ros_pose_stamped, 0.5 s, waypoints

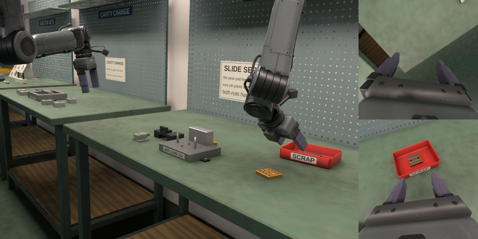R 158 -603 78, 57 -51 -64, -67 -75 0, 65. L 426 164 180, 11 -14 -98, -99 -6 -10, 94. Base. Camera -834 -458 336, 96 19 -20, 20 -98 2
right_pose: {position: {x: 0.1581, y: -0.6027, z: 0.0784}, orientation: {x: 0.846, y: -0.322, z: 0.396, w: 0.152}}
right_gripper: {position: 0.0647}
left_pose: {position: {x: 0.4262, y: 0.1637, z: 0.1797}, orientation: {x: 0.723, y: -0.686, z: 0.086, w: 0.012}}
left_gripper: {position: 0.0940}
base: {forward: 0.0000, left: 0.0000, turn_left: 0.000}

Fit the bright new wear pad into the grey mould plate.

right_pose: {position: {x: 0.0821, y: -0.5441, z: 0.0569}, orientation: {x: 0.817, y: -0.389, z: 0.385, w: 0.181}}
left_pose: {position: {x: 0.4261, y: 0.1637, z: 0.1795}, orientation: {x: 0.723, y: -0.686, z: 0.086, w: 0.012}}
base: {forward: -0.0001, left: 0.0000, turn_left: 0.000}
